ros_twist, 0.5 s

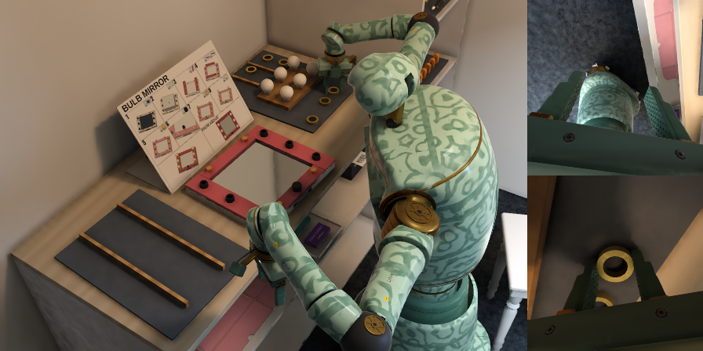R 262 -629 802, 0 0 -100, -100 -10 0, 38. L 425 314 930, 1 0 -100, 49 -87 1, 72. Base. Camera 335 1131 2029, 8 -73 -68, -100 -6 -5

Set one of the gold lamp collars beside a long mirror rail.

right_twist: {linear: {x: 0.008, y: 0.011, z: 0.048}, angular: {x: 0.00, y: 0.00, z: 0.00}}
right_gripper: {position: 0.000}
left_twist: {linear: {x: 0.000, y: 0.000, z: 0.000}, angular: {x: 0.00, y: 0.00, z: 0.00}}
left_gripper: {position: 0.072}
cmd_vel: {linear: {x: 0.000, y: 0.000}, angular: {z: 0.000}}
